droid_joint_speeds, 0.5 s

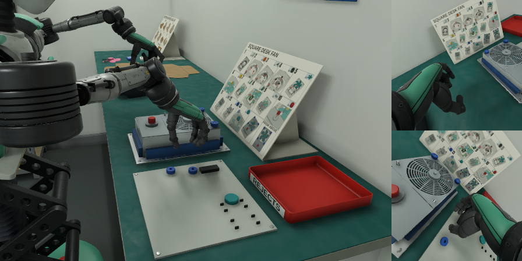R joints 125 65 -113 130 63 -60 60, 490 -162 70, -1 0 -100, 97 24 -1, 36, tips 15 21 125, 21 72 125, 4 73 125, -12 73 122, -28 75 110. L joints 110 89 -81 129 91 -63 42, 465 244 170, -3 -30 -95, -100 10 0, 31, tips 16 -15 107, 16 -78 107, 6 -43 74, -10 -40 66, -22 -39 59. Torso joints 165. Base. Camera 288 -856 433, 29 86 -42, 95 -31 2

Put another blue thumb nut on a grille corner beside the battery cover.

[-0.04, 0.39, -0.08, -0.07, 0.89, 0.40, -1.95, 0.63, 0.000, 0.000, 0.000, 0.000, 0.000, 0.000, 0.000, 0.000, 0.000, 0.000, 0.000, 0.000, 0.000, 0.000, 0.000, 0.00, 0.00, 0.00, 0.00, 0.00, 0.00, 0.00, 0.68, 0.000, 0.000, 0.000, 0.000, 0.000, 0.000, 0.000, 0.000, 0.000, 0.000, 0.000, 0.000, 0.000, 0.000, 0.000, -0.001, 0.000, 0.000, 0.000]
